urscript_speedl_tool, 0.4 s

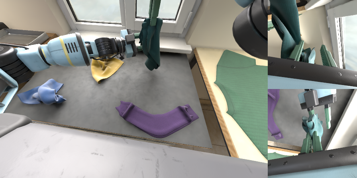R 69 144 396, 0 100 0, -33 0 94, 6. L 67 237 432, 94 2 33, -28 -50 82, 47. Base. Head 9 57. Camera 590, 0 84 54, 100 0 0

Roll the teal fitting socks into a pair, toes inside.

speedl(in_tool([0.000, 0.000, 0.009, 0.00, 0.00, 0.00]), a=5) # right
rq_move(248) # right
speedl(in_tool([0.000, 0.000, 0.000, 0.00, 0.00, 0.00]), a=5) # left
rq_move(162) # left
set_base([0.000, 0.000, 0.000])
set_head([0.00, 0.00])
